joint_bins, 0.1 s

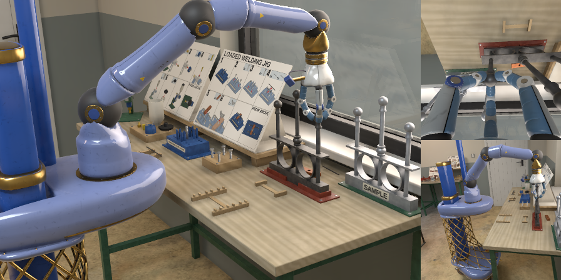R joints 35 46 33 64 -24 75 -64, 615 -178 234, 4 -1 -100, 52 85 1, 18, tips 0 -17 146, 14 8 146, -15 8 147. Torso joints 527. Base. Camera -398 -1481 710, 44 84 -31, 88 -47 -5

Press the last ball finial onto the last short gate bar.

128 129 128 128 128 128 128 6 128 128 128 128 128 128 128 128 128 128 128 128 128
